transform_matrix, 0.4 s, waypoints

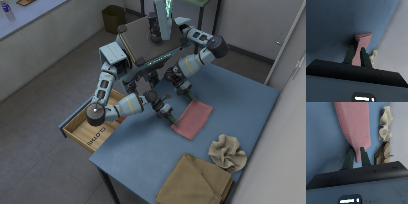R 498 -126 832, 73 29 -62, 58 22 78, 20. L 427 72 832, 74 28 -61, 57 22 79, 20. Base. Camera 1080 -635 1962, -53 34 -77, 56 83 -3
right matrix: -0.367 0.579 0.728 0.498 0.930 0.224 0.290 -0.126 0.005 0.784 -0.621 0.832; gripper: 0.020
left matrix: -0.352 0.573 0.740 0.427 0.936 0.219 0.276 0.072 -0.004 0.790 -0.613 0.832; gripper: 0.020
base: 0.000 0.000 0.000

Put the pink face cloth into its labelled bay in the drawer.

right matrix: -0.374 0.589 0.716 0.494 0.928 0.235 0.291 -0.128 0.003 0.773 -0.634 0.835
left matrix: -0.352 0.585 0.731 0.424 0.936 0.225 0.271 0.070 -0.006 0.780 -0.626 0.836
